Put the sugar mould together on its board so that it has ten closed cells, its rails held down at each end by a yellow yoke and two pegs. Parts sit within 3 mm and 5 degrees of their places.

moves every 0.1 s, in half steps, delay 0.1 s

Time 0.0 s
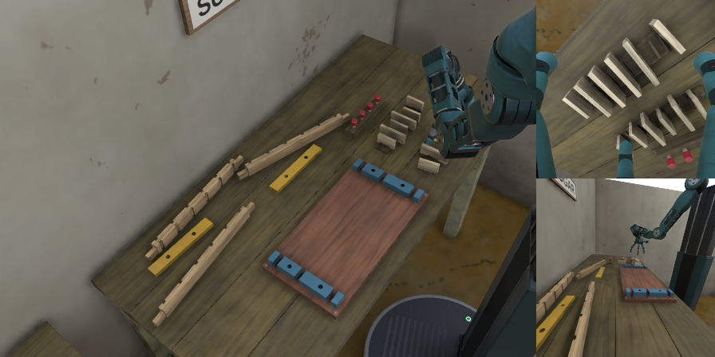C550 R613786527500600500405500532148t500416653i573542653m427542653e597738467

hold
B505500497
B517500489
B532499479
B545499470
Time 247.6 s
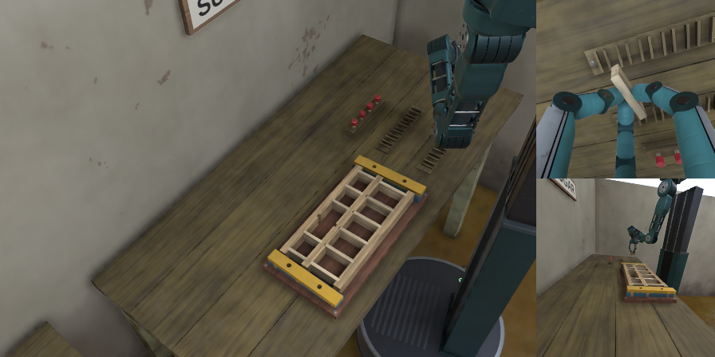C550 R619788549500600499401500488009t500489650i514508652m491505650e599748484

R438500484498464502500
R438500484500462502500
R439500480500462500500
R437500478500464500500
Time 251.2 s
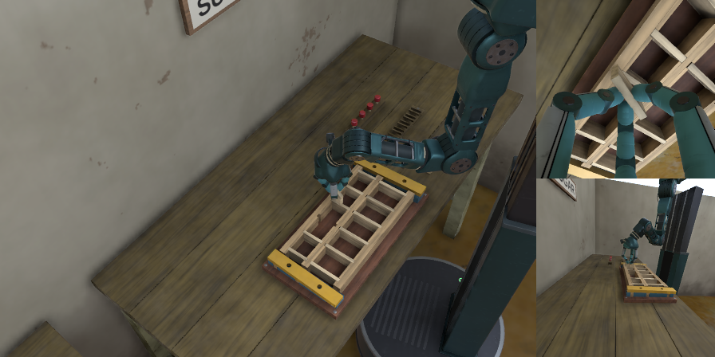C550 R522789472506600505587497450009t500489650i514508652m491505650e597750468

R479506449500466500500
R484510456498470500500
R488512467498478500500
R490512478500484500500
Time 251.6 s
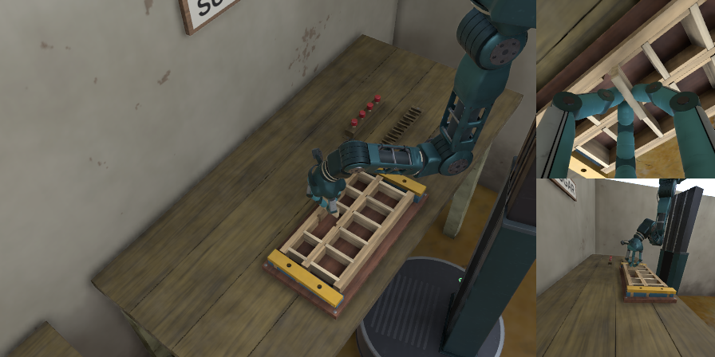C550 R518790461505600507596497473009t500489650i514508652m491505650e594750467

R494512487500490500500
R498508491
R501504496498498500500
hold
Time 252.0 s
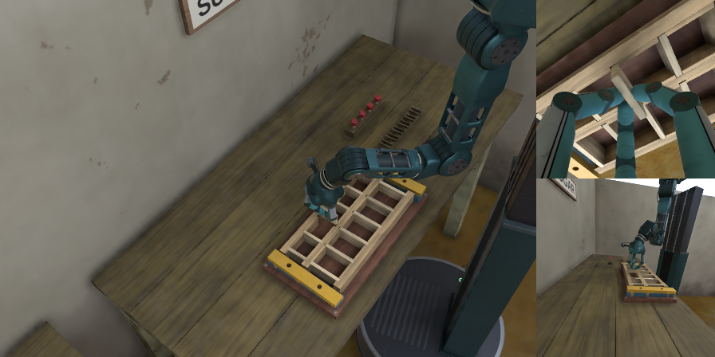C550 R517792457505600508598496481009t500489650i514508652m491505650e593750467

R500500502
hold
hold
R498504502
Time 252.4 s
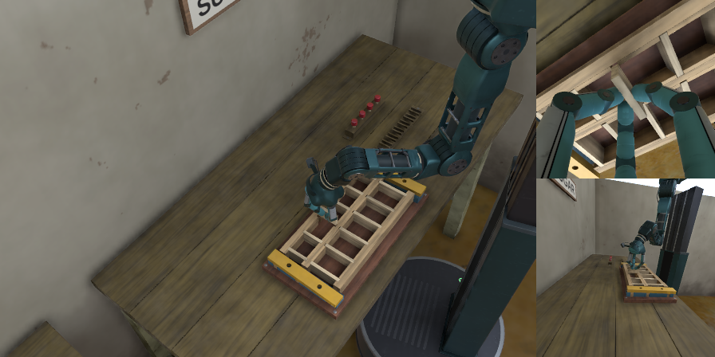C550 R517793457505600507598496482009t500489650i514508652m491505650e593750467

R498508502
R500508500
R500510500
R500512500
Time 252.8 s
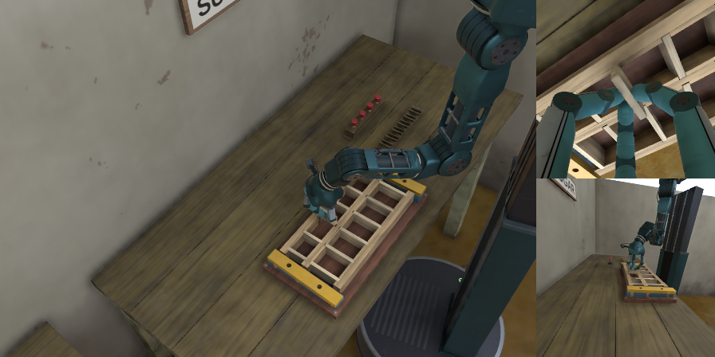C550 R516794458505600507598496482009t500489650i514508652m491505650e593750467

R500510500
hold
hold
R500500502
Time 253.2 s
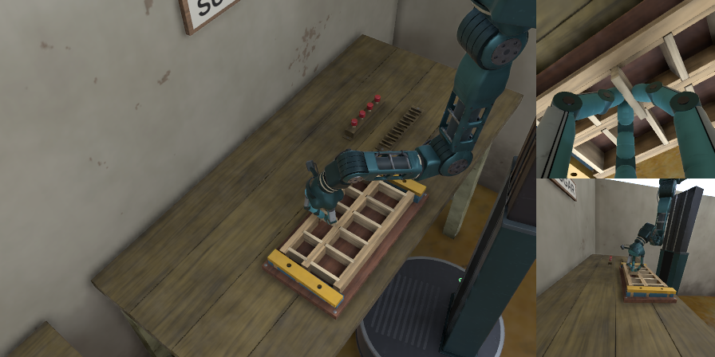C550 R516796457505600507598496482008t500489650i514508652m491505650e593750467

hold
R500506500500500498500
R500518500
R498526500498502498500
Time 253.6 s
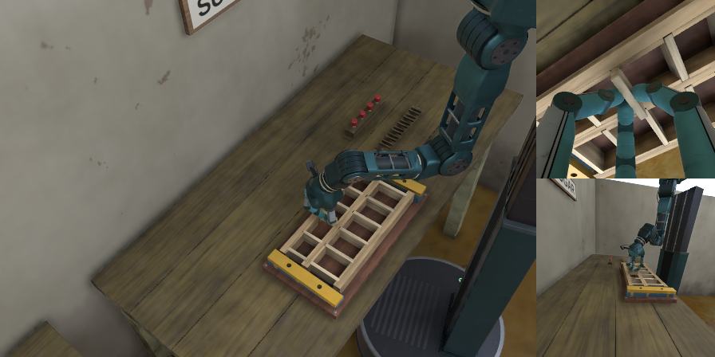C550 R516796458506600507598496482008t500489650i514508652m492505650e593750467

R500526502
R500520502500500500500
R500516500
R500510500
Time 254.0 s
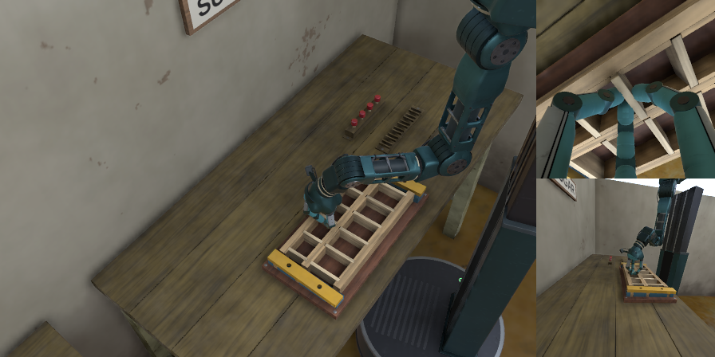C550 R516801458507600507598495481008t500489650i514508652m492505650e593750467

hold
R500502500
hold
hold
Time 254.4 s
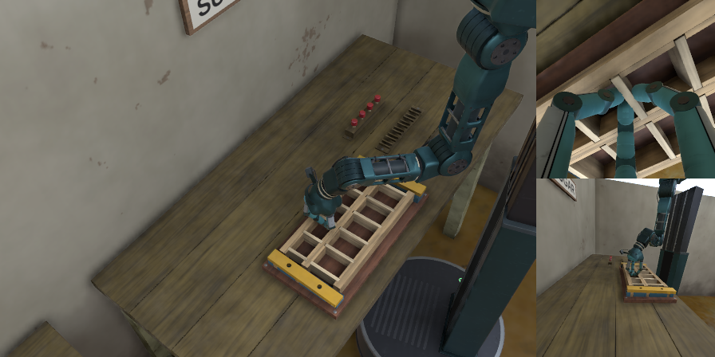C550 R516803458507600507598495481008t500489650i514508652m492505650e593750467

R500498500t500502499i490494495m505497497
Rt500497501i496498498m498501500
Rt500491502i503502500m491505502
Rt500489502i505503500m489506502
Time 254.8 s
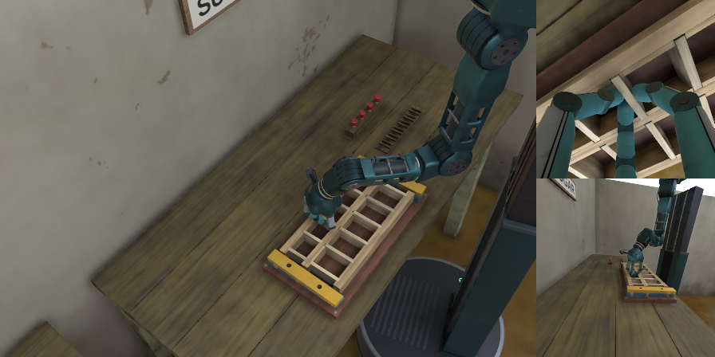C550 R516803458507600507598495481009t500488650i514508652m491505650e593750467

Rt500490502i505503500m489506502
Rt500491502
Rt500491502m493504502
Rm492504503
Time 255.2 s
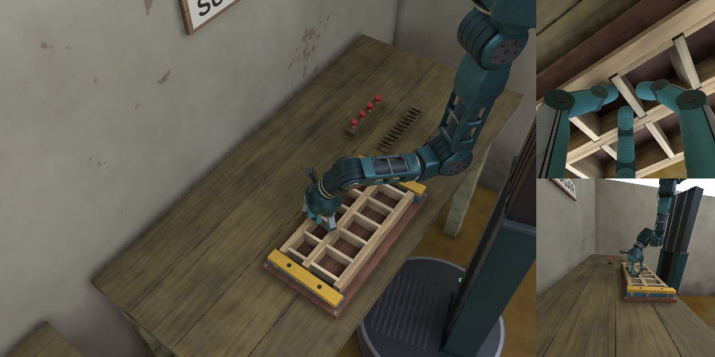C550 R516802458507600507598495481023t500482651i519511652m484509651e593750467

R498500502t500491503m492505503
R498496502t500490503m491505503
R500488502t500490503m491505503
R499480504500502500500t500490503m492505503
R506472524500508502500t500491503m493504503
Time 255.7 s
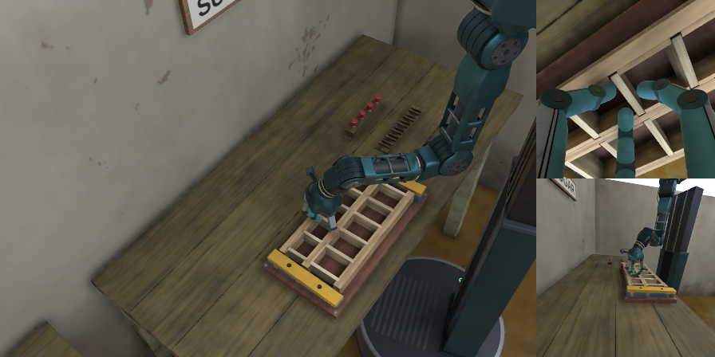C550 R517801458507600506598495481028t500478651i520512652m481511652e593750467

R521468551500518502500t500494503m499501501
R532476576500528500500t500503500m504498499
R540486589500534500500t500507498m505497498
R541496594500536502500
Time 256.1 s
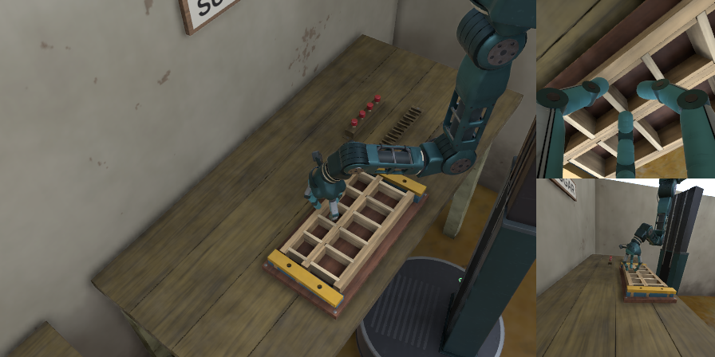C550 R520795467506600505595495469037t500471655i520512652m476514654e597750468

R543500594500538502500m502499499
R543500594500538500500
R541500594500536500500t500501500
R540500596502536502500
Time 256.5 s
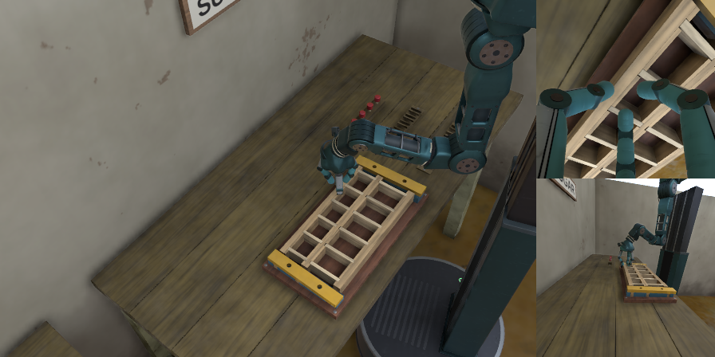C550 R529794487506600502583496444030t500477652i520512652m480512652e604750467

R540500596502536502500
R540500596502536500500
R540500596502536500500
R540500596502538502500
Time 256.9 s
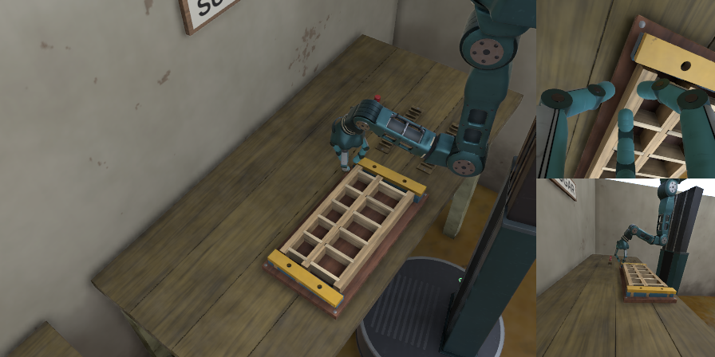C550 R538794508505600500565496424030t500478652i520512652m480512652e604749465

R540500596502538502500
R540502596502536500500
R538500597502536500500
R538500597502536500500
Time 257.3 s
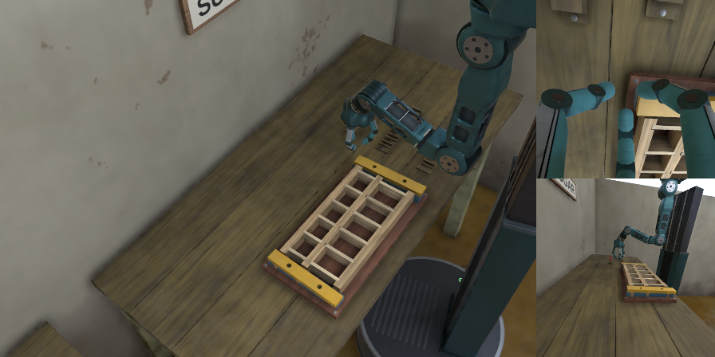C550 R546795528503600498542497409030t500478652i520512652m480512652e598750468

R540500596502536500500
R540500596502538500500
R540498596504538501500
R541498594504536503500
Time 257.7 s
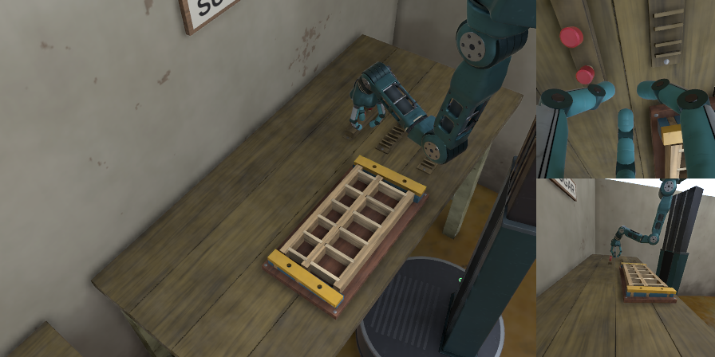C550 R555795548502600498516498401030t500478652i520512652m480512652e592749478

R541500594502536500500
R541502594502536500500
R539502591504536501500
R535504580504532501500
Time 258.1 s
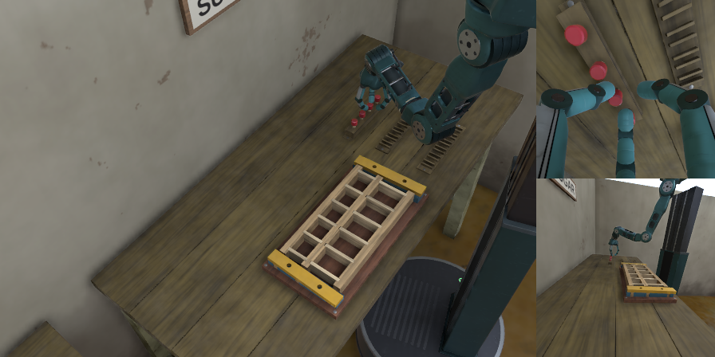C550 R564795569500600499489499401030t500478652i520512652m480512652e588746492

R528508567502526500500
R519510547502518500500
R513510529502510500500
R508508514
